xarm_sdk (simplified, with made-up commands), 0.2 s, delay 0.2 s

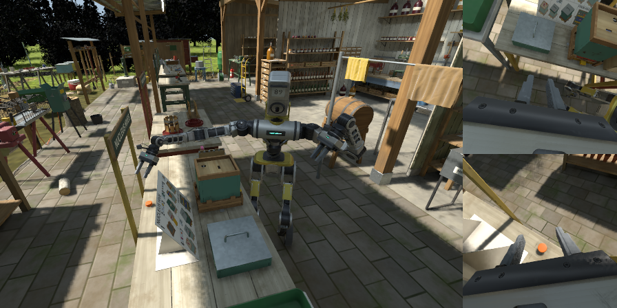R 499 -732 218, 65 -27 -71, -37 -93 1, 62. L 477 190 394, 27 -54 -80, -89 -46 0, 26. Base. Camera 1467 -7 901, -87 -18 -46, -20 98 -1
right.set_servo_cartesian([499.2, -732.2, 217.8, 178.9, -44.7, -20.6])
right.set_gripper_position(483)
left.set_servo_cartesian([477.3, 190.0, 394.1, 179.9, -37.1, -62.8])
left.set_gripper_position(203)
base.move(0.0, 0.0, 0.0)

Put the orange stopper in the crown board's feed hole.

right.set_servo_cartesian([487.2, -728.8, 121.4, 179.7, -45.6, -31.6])
